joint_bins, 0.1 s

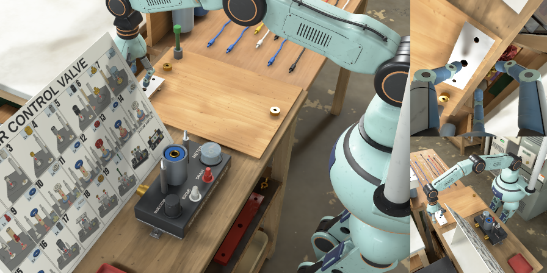R joints -2 66 41 1 68 1, 687 23 56, -1 1 -100, 100 0 -1, 67, tips 0 -42 147, 36 21 147, -36 21 147. Torso joints 309. Base. Camera -49 1047 1067, 31 -63 -71, -89 -45 1

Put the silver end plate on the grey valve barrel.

128 128 128 128 128 128 122 128 128 128 128 128 128 128 128 128 128 128 128 128
